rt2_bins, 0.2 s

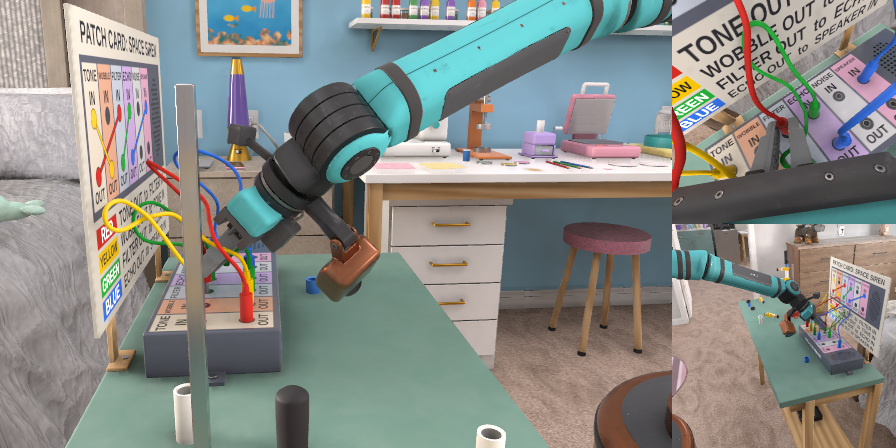R 914 277 88, 68 -17 -71, -24 -97 0, 13. Camera 725 934 300, 6 -97 -24, -100 -6 1

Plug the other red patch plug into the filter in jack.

0 128 128 121 128 128 128 255
